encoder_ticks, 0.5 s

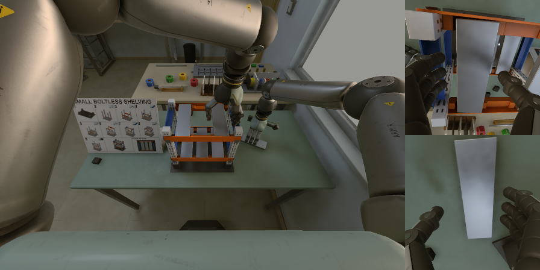R joints 95 31 -124 70 -62 15 -22, 623 -295 787, -1 0 -100, -89 45 1, 86, tips 0 -53 145, 23 51 147, 0 51 147, -23 50 147. L joints 128 -11 -118 79 -69 43 88, 511 -76 1042, 0 10 -99, -2 99 10, 77, tips 0 48 145, 23 -46 146, 0 -47 147, -23 -47 147. Torso joints 698. Base. Head 0 52. Camera 131 -3 1417, 62 0 -79, 0 -100 0
3128,2397,632,2841,1348,2215,1797,86,0,-53,145,23,51,147,0,51,147,-23,50,147,3505,1926,706,2949,1260,2532,3045,77,0,48,145,23,-46,146,0,-47,147,-23,-47,147,698,0,0,2048,2047,2636

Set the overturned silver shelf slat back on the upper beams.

3128,2398,632,2841,1348,2215,1797,86,0,-53,145,23,52,147,0,51,147,-23,51,147,3484,1933,707,2962,1269,2505,3057,53,0,37,145,23,-31,146,0,-31,147,-23,-33,147,698,0,0,2048,2047,2636
